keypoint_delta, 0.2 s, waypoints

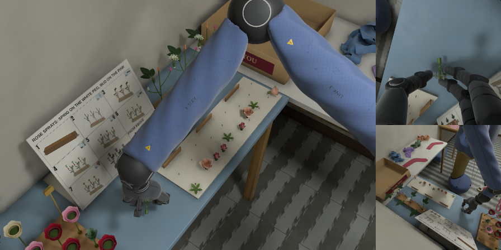R -127 1133 597, 4 97 22, -99 1 15, 18, tips 0 -24 176, 15 22 178, -15 11 178. Base. Camera 1183, 0 78 62, 100 0 0

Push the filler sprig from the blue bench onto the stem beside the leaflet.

R500484500486501504515501499t500503499i500497499m500498499 B500500500
